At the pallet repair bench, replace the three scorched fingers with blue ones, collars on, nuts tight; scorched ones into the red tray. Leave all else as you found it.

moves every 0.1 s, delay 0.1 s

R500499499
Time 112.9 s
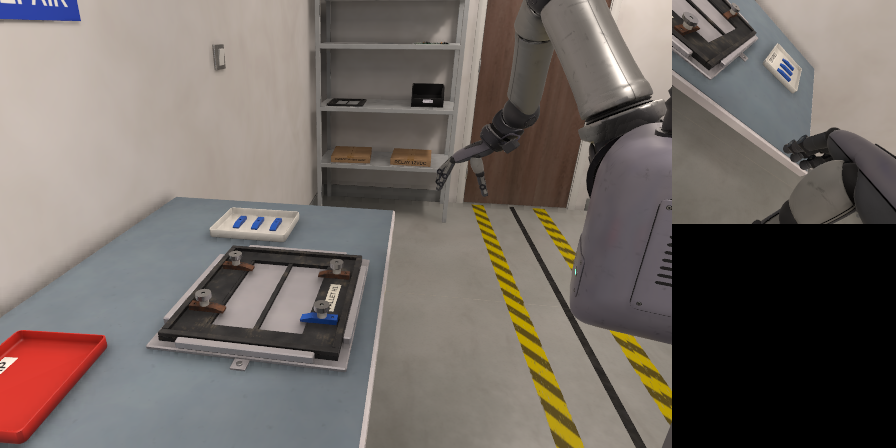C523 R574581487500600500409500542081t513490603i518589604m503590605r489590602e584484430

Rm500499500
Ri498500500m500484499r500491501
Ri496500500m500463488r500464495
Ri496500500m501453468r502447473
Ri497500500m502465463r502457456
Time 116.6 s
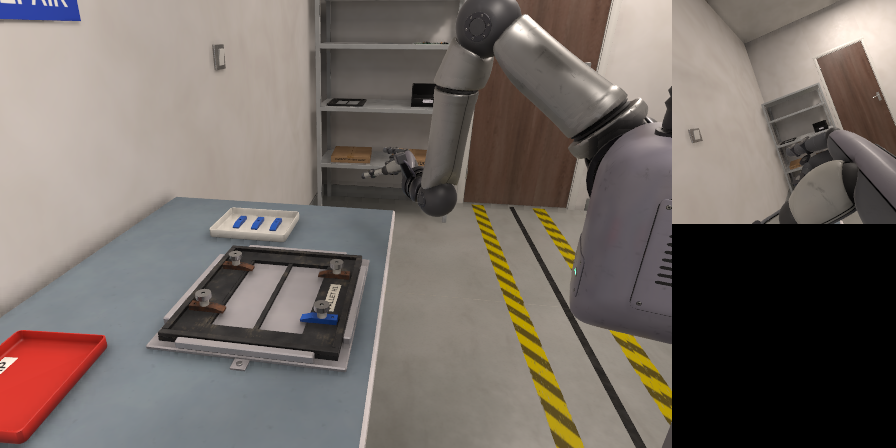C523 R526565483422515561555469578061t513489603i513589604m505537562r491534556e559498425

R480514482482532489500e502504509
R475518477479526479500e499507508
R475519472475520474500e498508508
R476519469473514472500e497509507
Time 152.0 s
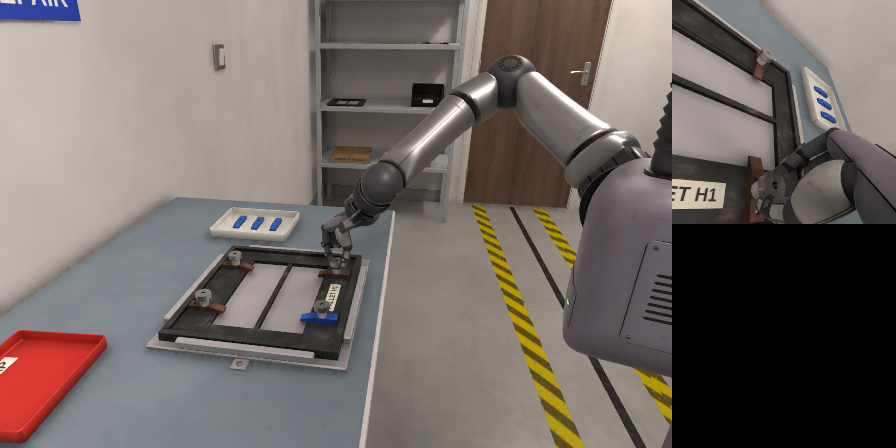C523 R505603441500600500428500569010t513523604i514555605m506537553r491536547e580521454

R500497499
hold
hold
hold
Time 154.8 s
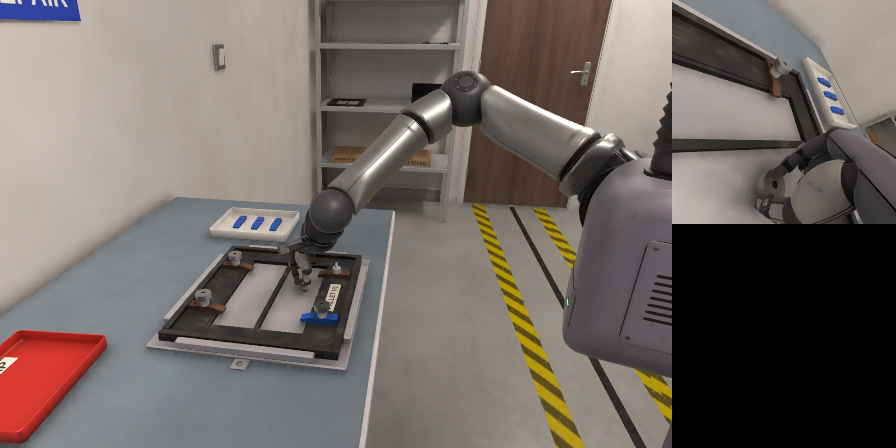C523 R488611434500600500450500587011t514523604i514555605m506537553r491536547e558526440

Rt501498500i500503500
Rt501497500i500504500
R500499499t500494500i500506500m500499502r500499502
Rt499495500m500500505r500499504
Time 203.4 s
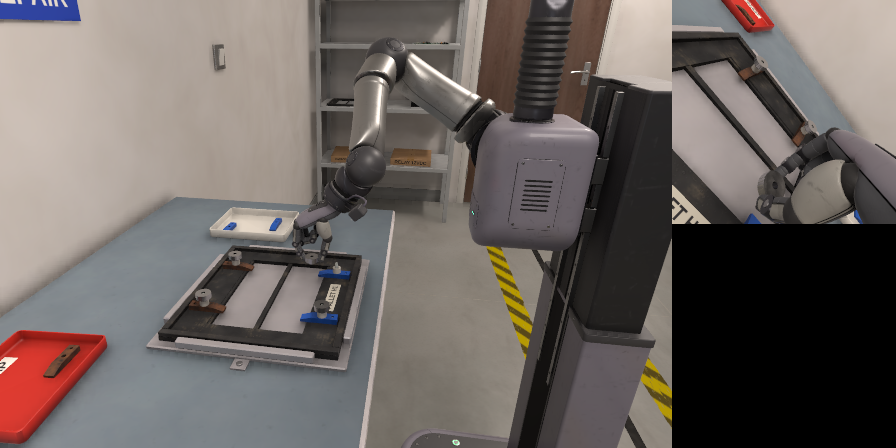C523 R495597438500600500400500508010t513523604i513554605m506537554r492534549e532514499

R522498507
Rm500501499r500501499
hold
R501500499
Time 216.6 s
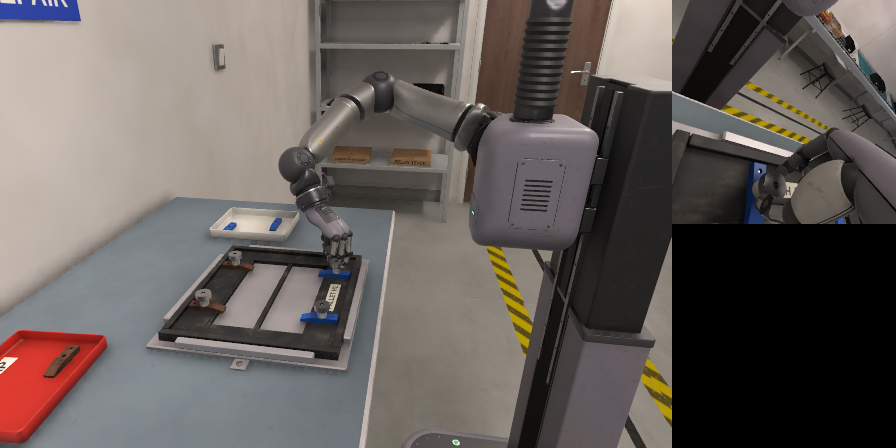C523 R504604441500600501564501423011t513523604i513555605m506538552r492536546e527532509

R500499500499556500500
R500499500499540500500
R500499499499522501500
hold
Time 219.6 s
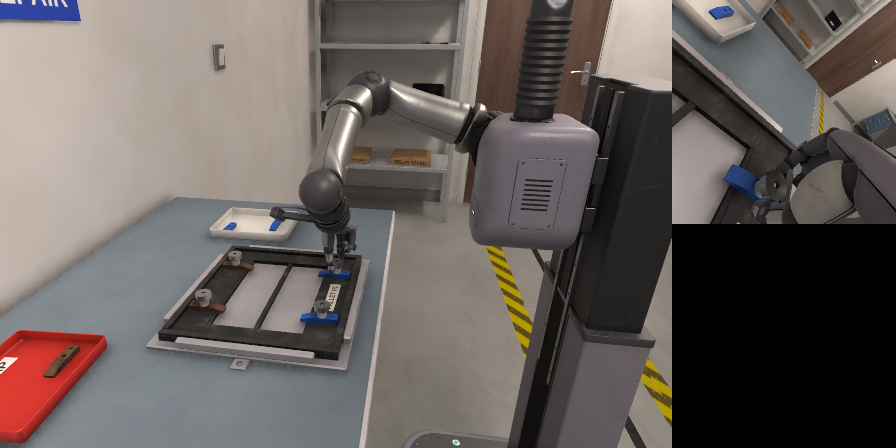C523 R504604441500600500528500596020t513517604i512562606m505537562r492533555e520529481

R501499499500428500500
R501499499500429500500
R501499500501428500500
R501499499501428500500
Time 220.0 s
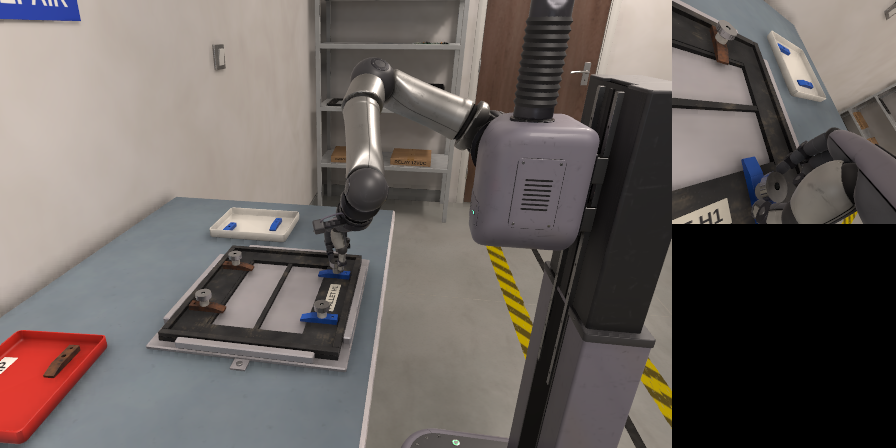C523 R504604441500600499451500587020t513517604i512562606m505537562r492533555e522523485

R501499499501428500500
R501499499500428500500
R501499500500428500500
R501499500500428500500
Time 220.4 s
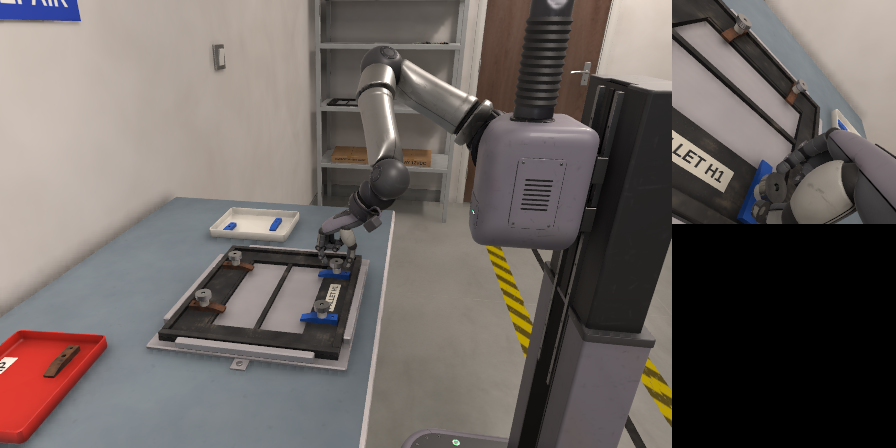C523 R504604441500600500404500527020t513517604i512562606m505537562r492533555e528518498

R502499499500437501500e529501545
R502499499500452501500
R501499499499469501500
hold
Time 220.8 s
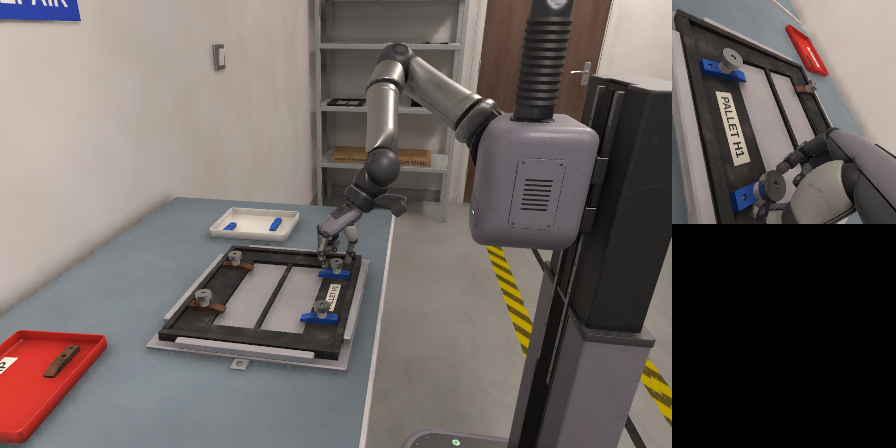C523 R505604441500600500409501458020t513517604i512562606m505537562r492533555e537518513

hold
R500499499
hold
hold
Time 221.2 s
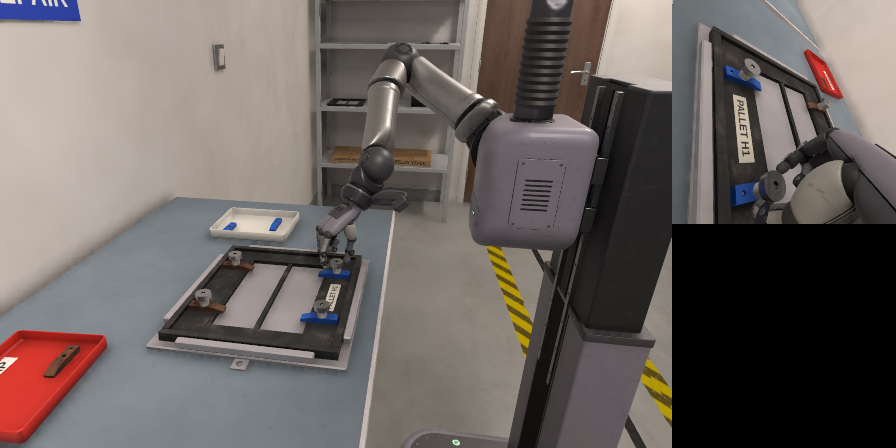C523 R504604441500600500416500446020t513517604i512562606m505537562r492533555e539517515

R500499499501502500500t499503501i500494500
R500500499501503500500t499504501
R500500499500504500500t499504500i500494500
R500500498500505500500t500506500i500493500
R500499499500507500500t500506500i500493500
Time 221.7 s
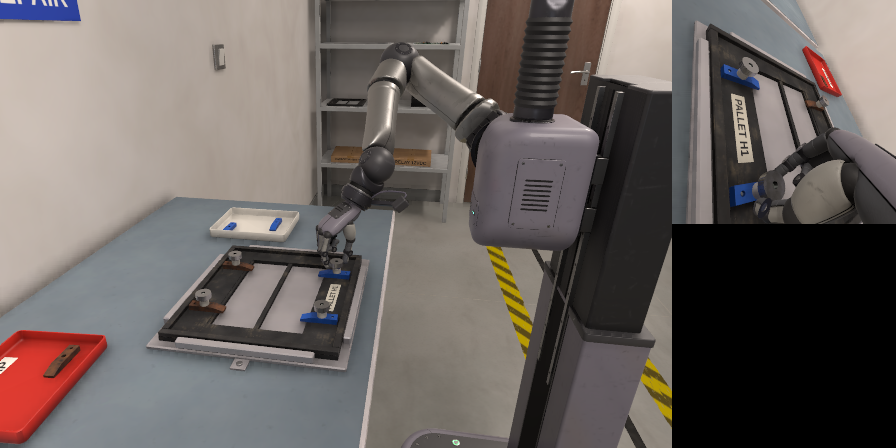C523 R504604441500600500415500448014t512520605i512557606m505537562r492533555e539517515

R500499499500511500500t500501499i500497499
R501500499500520500500t501507498i501492497m500500499
R501500499500531500500t502514496i502486495m500500497r500500498
R501500499500546500500t503518495i503482494e478502470
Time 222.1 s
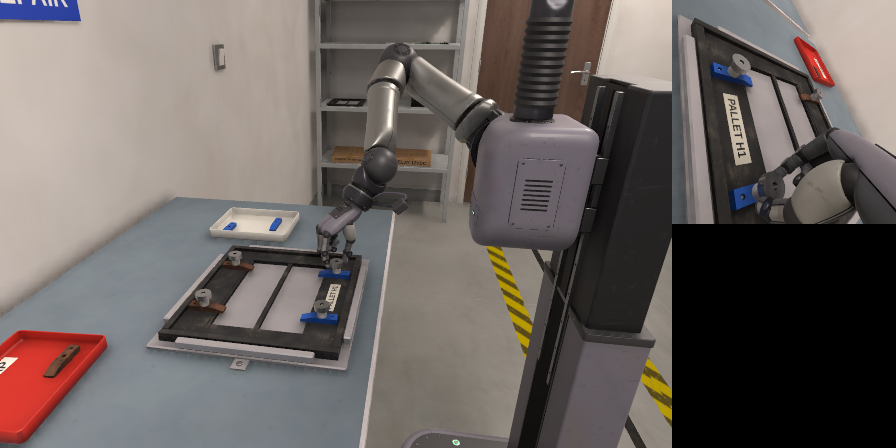C523 R504604441500600500409500458012t512522605i512555606m505537562r492533555e537518513

R501499499500559500500m500500497r500500497
R500499499501568500500i503482494m500500497
R501499499501572500500r500500498e472508446
R501499499501573501500m500500497r500500498
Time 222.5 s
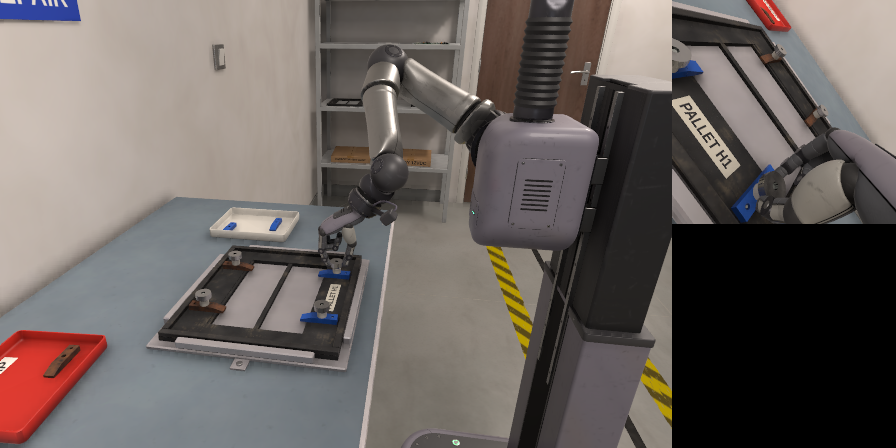C523 R504604441501600499401501514010t512522604i513554605m505537558r492533552e530518502

R501499498501573501500
R501499498501573500500t503518494i503483494m500500498r500500498
R501499498501573500500m500500498r500500498
R501500498500573500500
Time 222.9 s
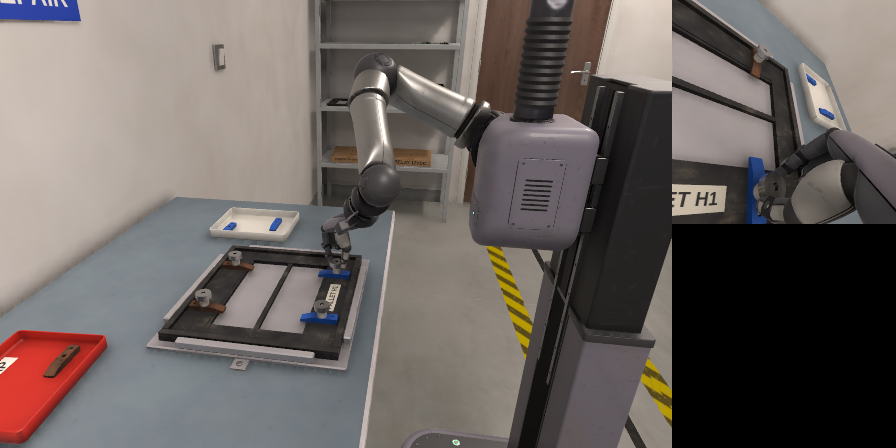C523 R504604442500600500441500580010t511523604i513554605m505537555r492533550e523522487

R501499498500574500500e493511480
R500499498500574500500t504517495m500501498r500501499
R500499498500574500500
R500499498500573500500
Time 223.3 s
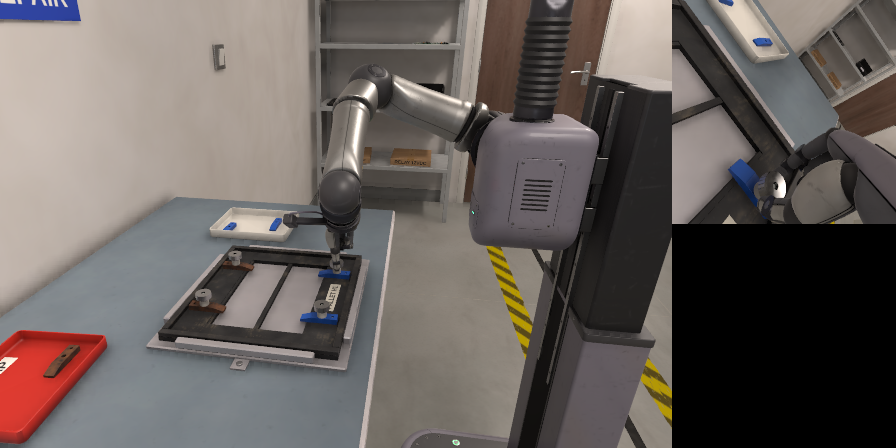C523 R505604442500600500517500599010t511523604i513554606m505537554r492534548e520527480

R499499499500574500500
R499499499500574500500r500501499
R499499499500574500500
R499499500500574500500e507507541
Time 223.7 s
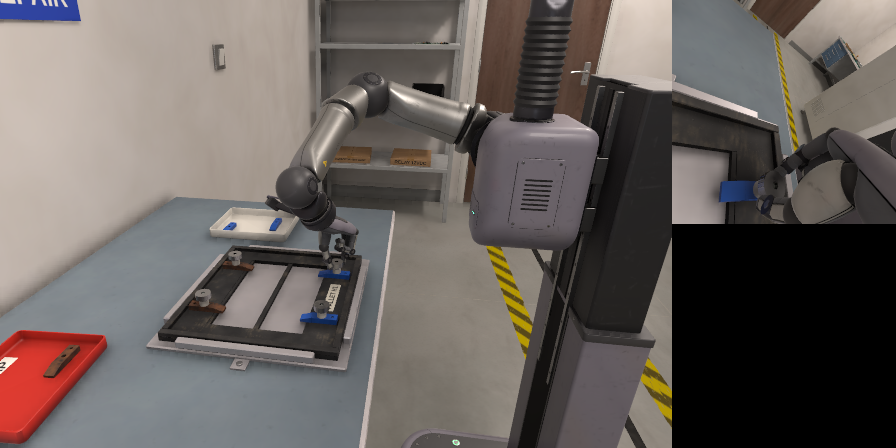C523 R505604441500600500582500557010t512523604i513554606m505538552r492535548e519531484

R499499500500574500500
R499499500500574500500
R499500500500574500500e521503555
R499499500499574500500e526503557
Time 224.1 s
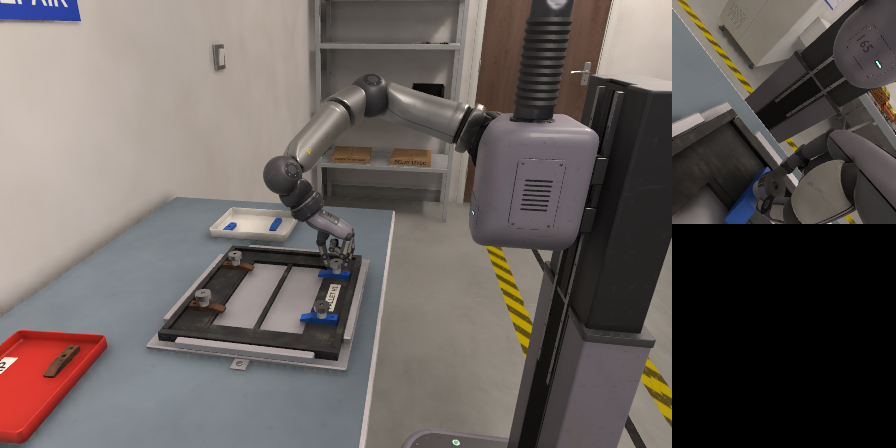C523 R505604441500600500598500480010t512523604i513554606m505538552r492535547e522532496

R499499500499574501500
R500499501499574501500
R500499500499571501500
R500499500499557500500
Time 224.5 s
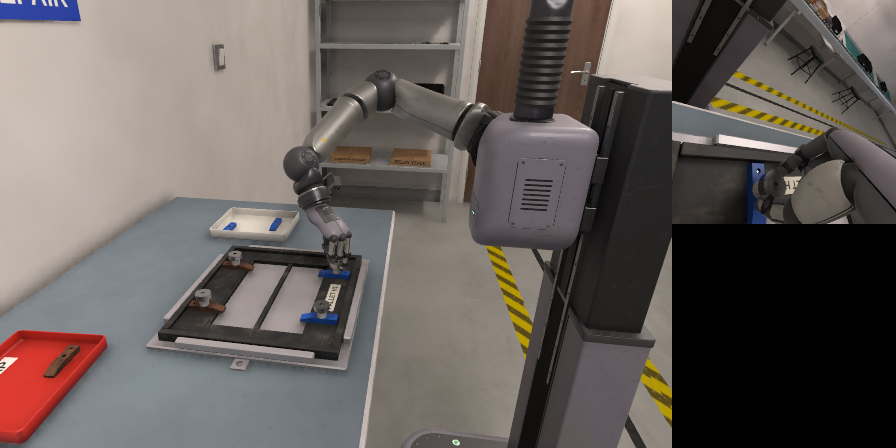C523 R504604441500600501553501415010t512523604i513554606m505538552r492535547e530531513

R500499500499540500500
R500499500499522500500
hold
R501499500500504501500
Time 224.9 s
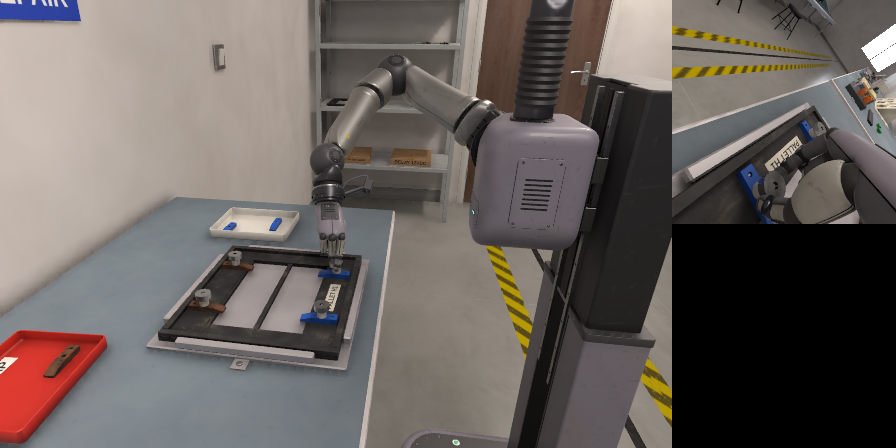C523 R504604441501600500504500400010t512523604i513554606m505538552r492535547e537523517

hold
hold
hold
R500499500500498500500t502509498i501491497
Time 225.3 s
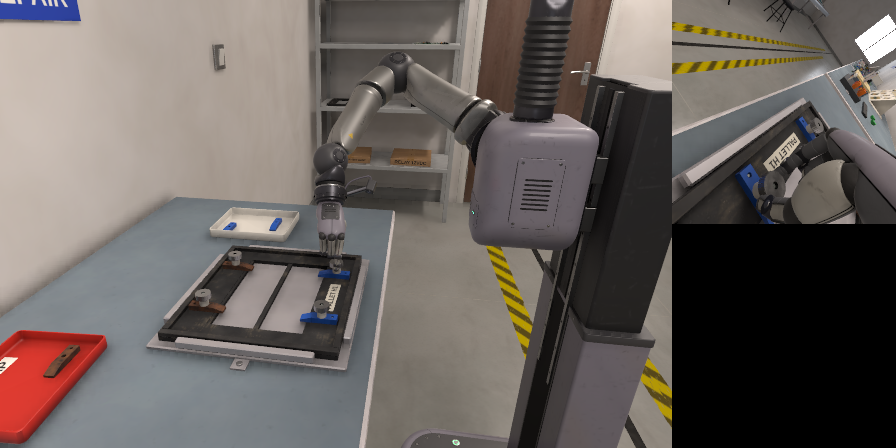C523 R504604441500600500500500400010t512523604i513554606m505538552r492535547e537522517

R500499500500495500500t501500500i500499500
R500499500500491500500t500498500i500501500
R501499500500487500500t500497500i500502500
R501500499500476500500t500496500i501503500
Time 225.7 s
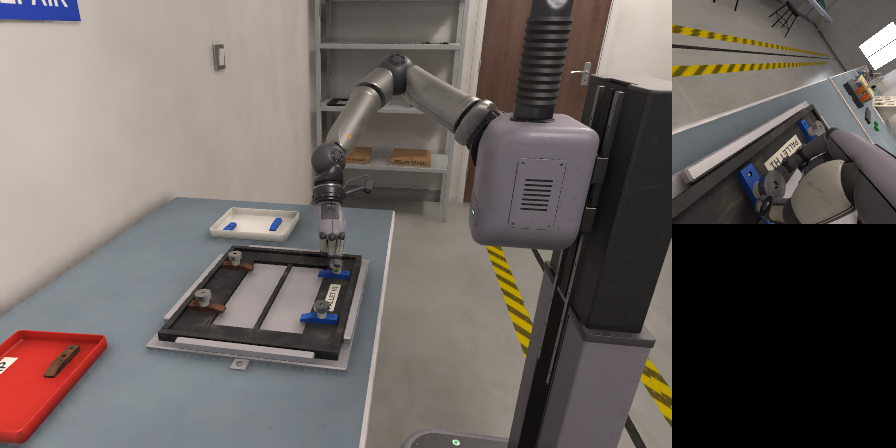C523 R504604441500600500506500400013t512521604i513557606m505538552r492535547e537523517

R500500499500464500500t500495500i500506500m500499502r500499502
R500500499500450500500t500497500m500499505r500499504
R500500499500438500500i499503499m500500506r500498505
R501499499500431500500m500500505r500499505
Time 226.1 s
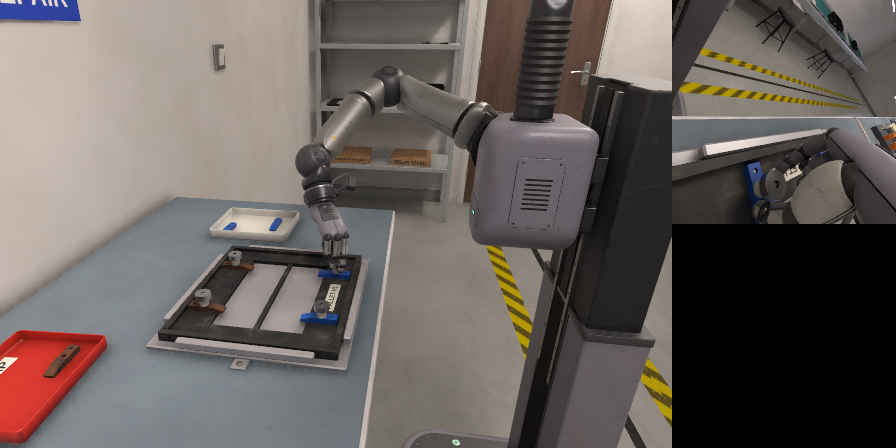C523 R504604442500600500537500407019t512517604i513562606m505537555r492534549e533530516

R501499498500427500500m500500505r500500504
R501499498500426500500m500499504
R501499499500426499500i500499500r500500502
R501499499500426499500
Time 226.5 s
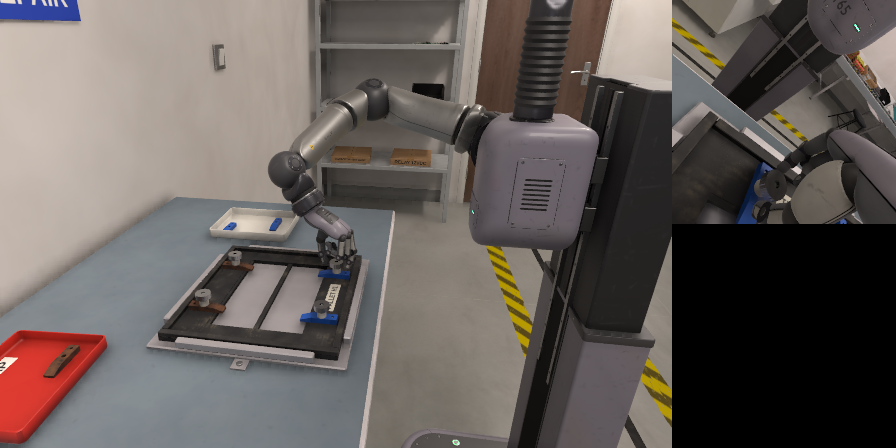C523 R504604441499600500595501469020t512517604i512563605m505536562r492534554e523535503

R501499499500426499500r500500501
R501499499500426500500
R501499499501426500500e497486465
R501499499501426500500e501479470
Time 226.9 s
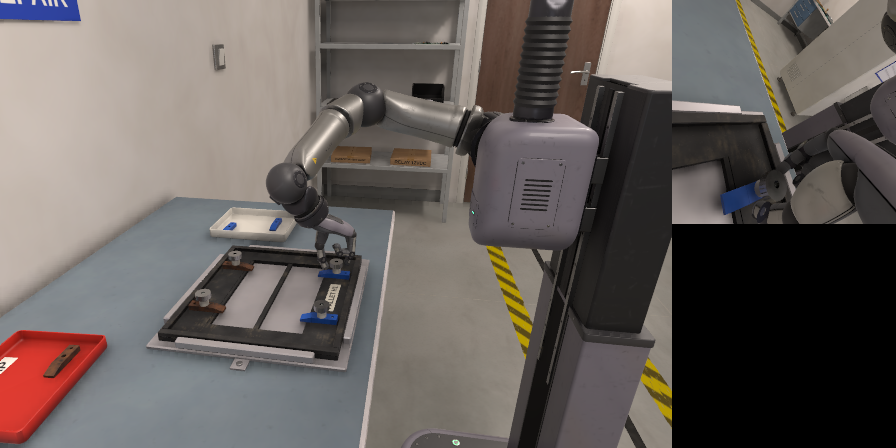C523 R504604441500600499592500539019t512517604i512562605m505536562r492534556e519536489

R500499500501426500500
R501499500501426500500
R500499500501427500500
R501499500500427500500
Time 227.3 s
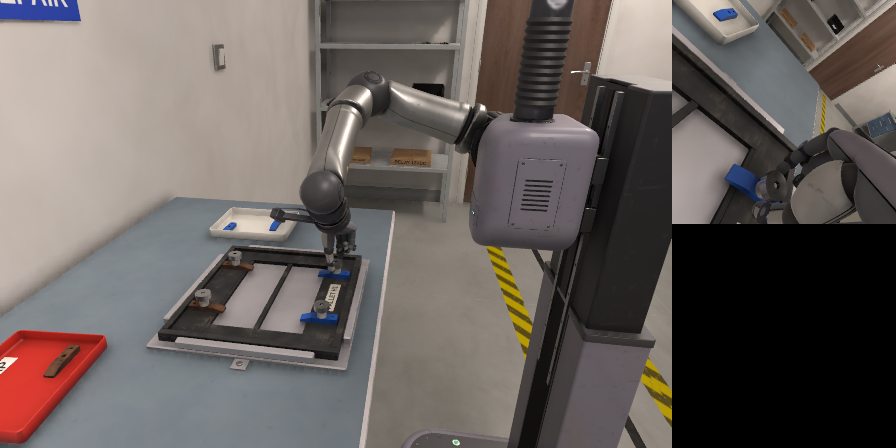C523 R504604441500600500526500597019t512517604i512562605m505536562r492534556e519530481

R501499499500426500500
R501499499500426500500
R501499499501426500500
R501499499501426500500
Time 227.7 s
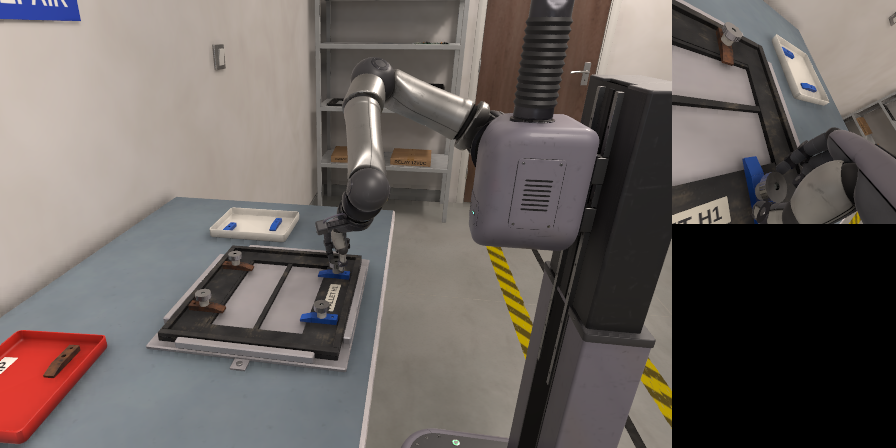C523 R504604441500600499448500585019t512517604i512562605m505536562r492534556e522524485

R501499499501426500500
R501499499500426500500
R501499500500426500500
R501499500500426500500
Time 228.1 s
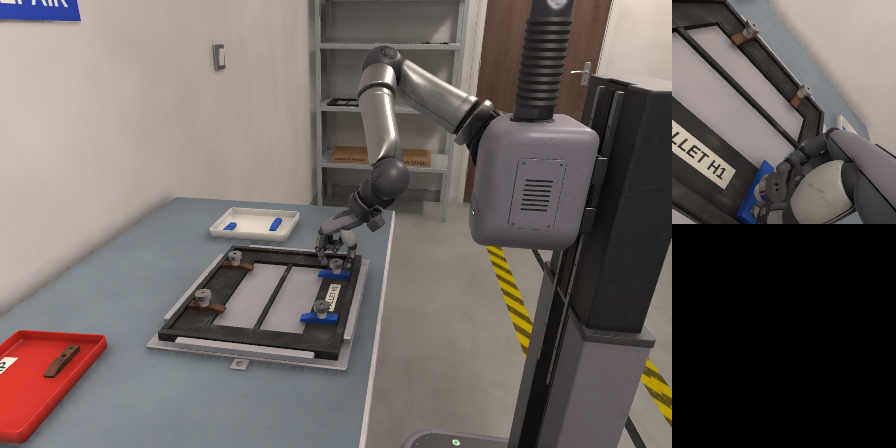C523 R504604441501600500402501521019t512517604i512562605m505536562r492534556e528519497

R502499500500428501500e533499549
R501498499500442501500
R501498499499459501500
R500498498499478501500
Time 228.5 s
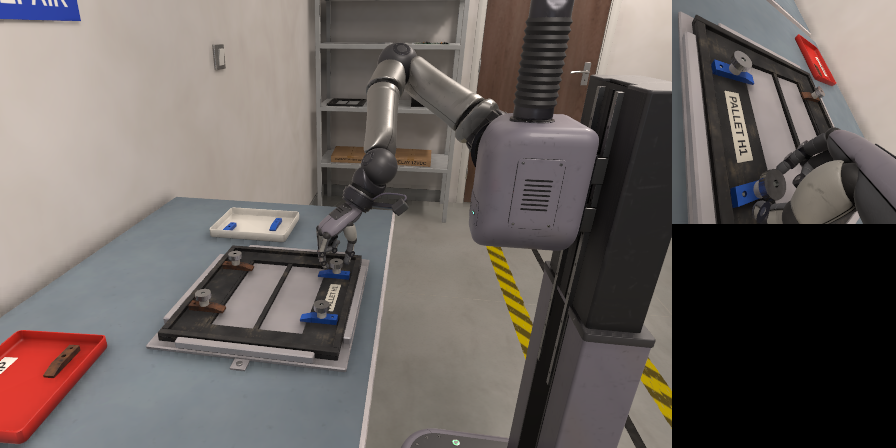C523 R504604442500600501413501450019t512517604i512562605m505536562r492534556e537517513

hold
hold
R500500499500499500500
hold
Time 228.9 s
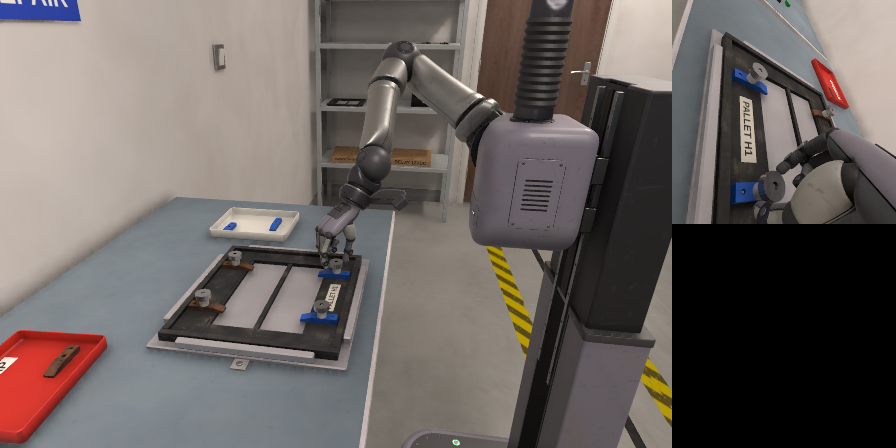C523 R504604441500600500421500439019t512517604i512562605m505536562r492534556e540516515

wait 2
R500499499500502500500t500505500i500496500
R500499499500503500500
R501499499500504500500i500496500
R501500499500505500500t500504500i500496500
R500500499500507500500t500499500i500496500
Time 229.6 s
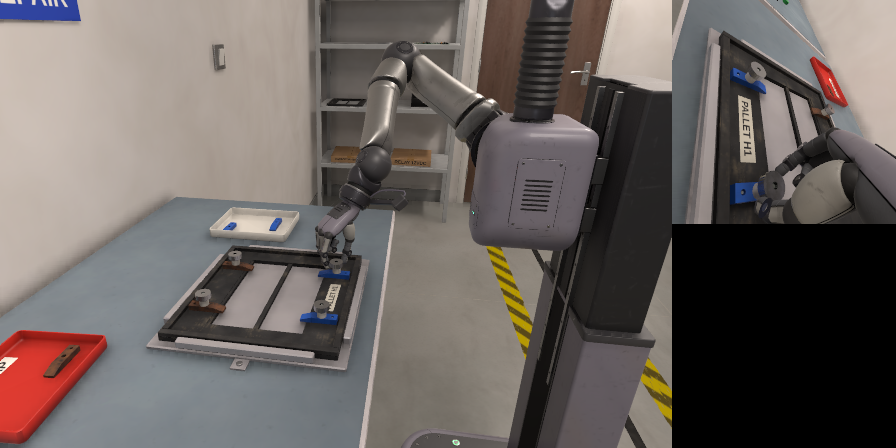C523 R504604441500600500419500441014t512521604i513558605m505536562r492534556e540517515

R500500499500511500500t501500500i500499500
R500500499500520500500t501508498i501494498m500500499r500500499e491506495
R501500499501531500500t502516496i502487496m500500498r500500497
R501500499501545500500t503521494i503482494m500500497
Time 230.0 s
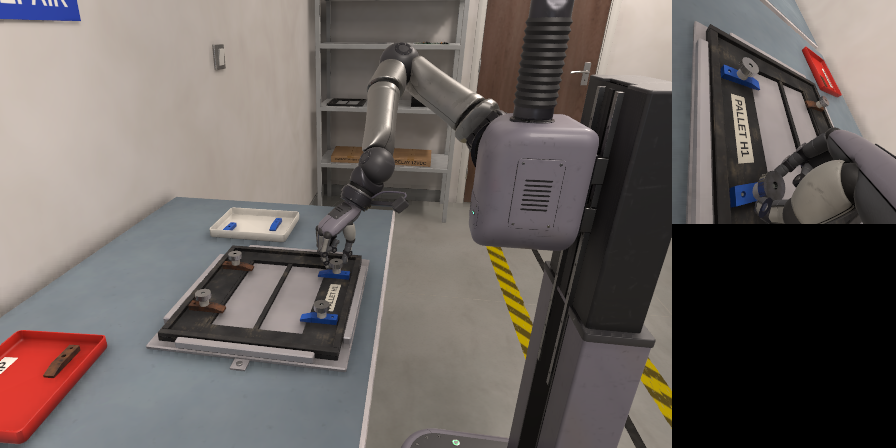C523 R504604441500600500413500450012t512521604i513557605m505536562r492534555e538518514

R500499499500556500500m500500497
R500499498500564500500t504519494i502482494m500500497r500500498e471504453
R500499498500568501500m500500497r500500498
R500499498501569501500t505519494r500500498
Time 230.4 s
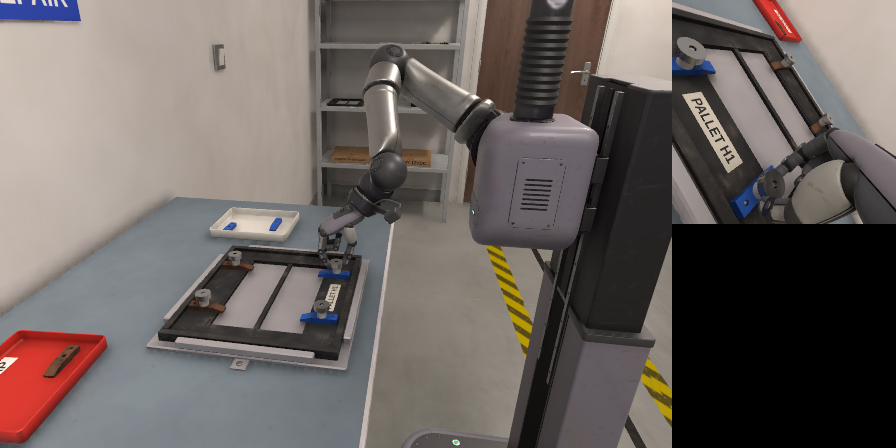C523 R504604442501600500400501503010t510523604i513555605m505536558r492534552e531518505

R500499498501569501500i503484495m500500497r500500498
R500499498501569500500
R500499498501570500500t506520493m500500498r500500498
R500499498500570500500
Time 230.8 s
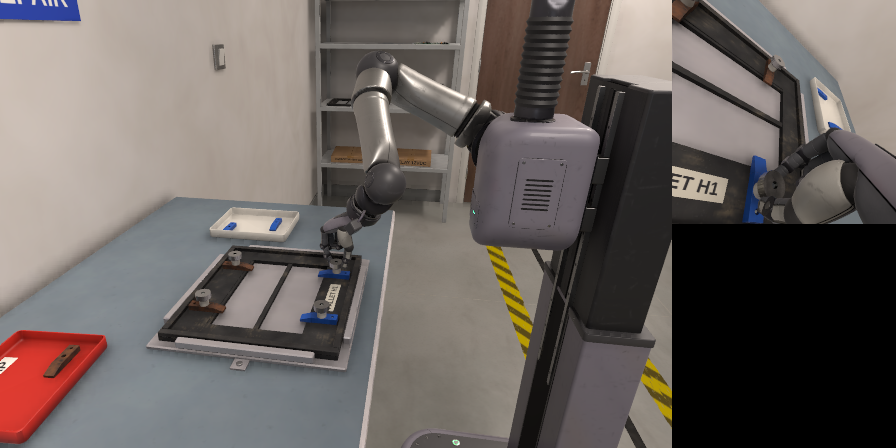C523 R505604442500600500429500570010t510523604i513555605m505536555r492534550e524521489

R500500498501570500500e491514477
R499500499500569500500i502483494m500501499r500501499e494510481
R499499499500570500500
R499499499500570500500
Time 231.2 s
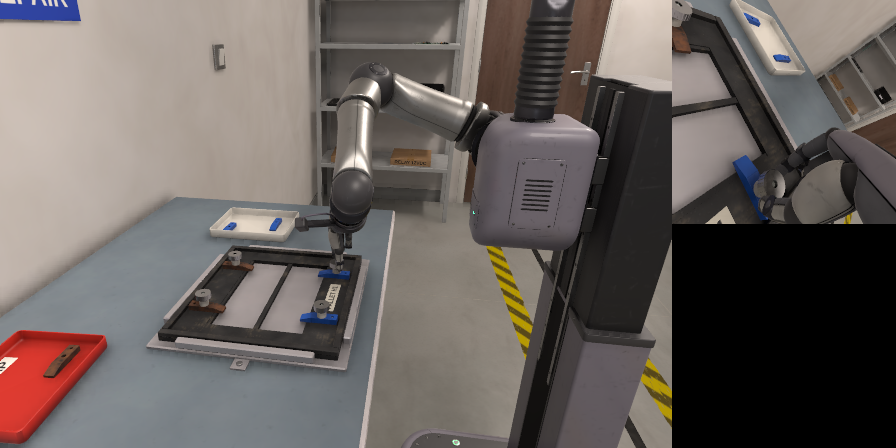C523 R505604441500600500497500600009t511524604i513555605m505537554r492534548e521526481

R499499500500570500500
R499499500500570500500r500501499
R499500500500570500500
R499499500500570500500e501512530
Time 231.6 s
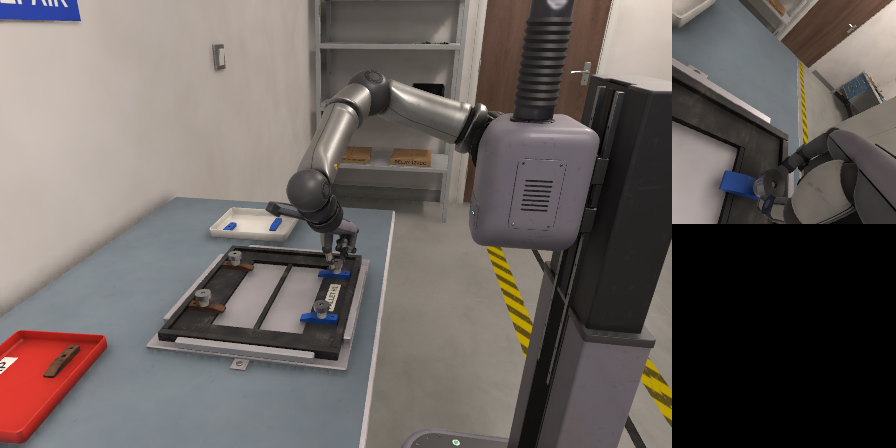C523 R505604441500600500566500575010t512524604i513555605m505537553r492535548e519530482

R499499501500570500500
R499499501500570500500
R499499501500569499500
R500499501499559499500
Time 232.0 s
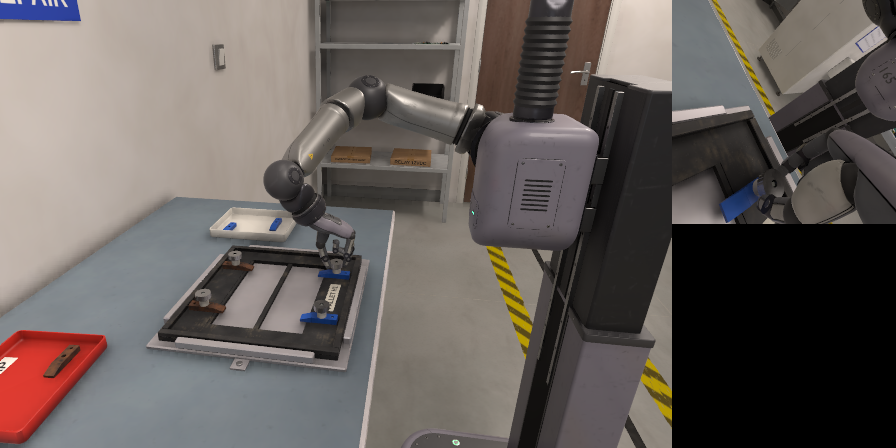C523 R504604441499600500600501509010t512524604i513555605m505537553r492536547e520533491

R500499501499549500500
R500499501499540500500e514499531
R501499500500536500500e513505530
R501499500500534500500
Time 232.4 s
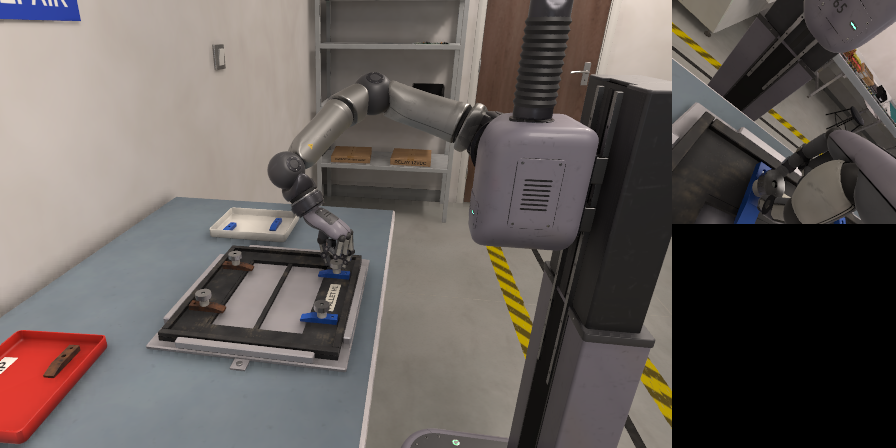C523 R504604441500600500588500453010t511524604i513555605m505537553r492536547e524532502

R501499500500533500500e514504527
R501499500499533501500t507519494r500501500
R501499500499533501500
R501499500500533501500
